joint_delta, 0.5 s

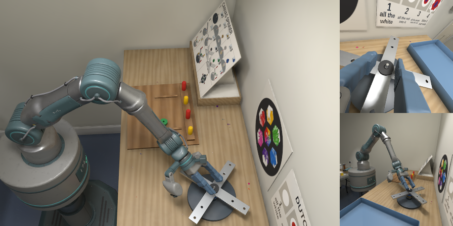R joints 5 45 108 -128 37 -30, 711 -173 114, 65 -53 -55, -59 -80 7, 47. Torso joints 263. Base. Camera 547 -657 1260, 0 60 -80, 100 0 0

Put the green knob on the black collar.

R406419572733499401500 B500500500
